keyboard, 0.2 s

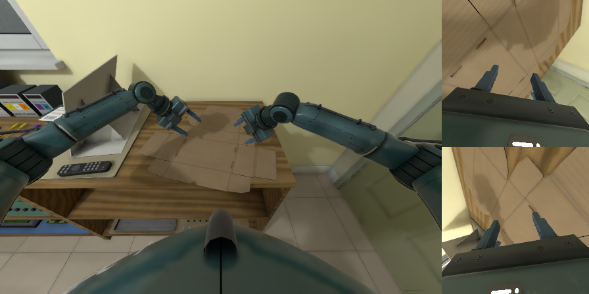R 83 361 437, -38 79 48, 51 61 -60, 69. L -119 360 478, 55 79 26, 72 -61 34, 69. Base. Head 0 45. Camera 1261, 0 71 71, 100 0 0

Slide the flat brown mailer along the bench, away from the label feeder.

R> a10 f10 w5 e1 x40 L> a4 f10 w5 x40
